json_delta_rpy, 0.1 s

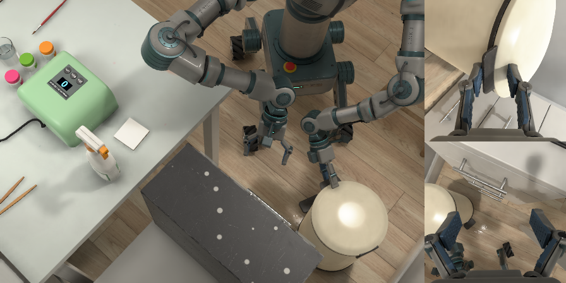R 541 -234 663, 49 -18 -85, -35 -94 0, 96. L 536 16 364, 75 24 -62, 59 20 78, 36. Base. Camera 1039 -425 2012, -39 3 -92, 11 99 -1

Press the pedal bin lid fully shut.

{"left": {"position": {"x": -3.8, "y": -1.3, "z": 3.7}}}
